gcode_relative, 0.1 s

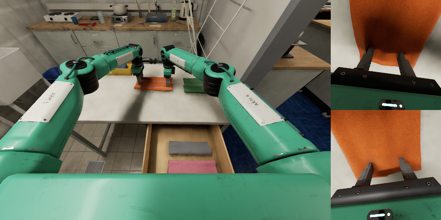R 789 -19 878, -3 0 -100, 99 -12 -3, 60. L 809 180 877, -4 -1 -100, -99 12 4, 56. Base. Head 0 52. Camera 132 1 1385, 62 0 -79, 0 -100 0

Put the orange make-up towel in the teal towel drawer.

T1 G91 G1 X-0.1 Y-0.1 Z-0.7 A0.0 B0.0 C0.0 S60.1
T2 G91 G1 X0.0 Y-0.1 Z-0.3
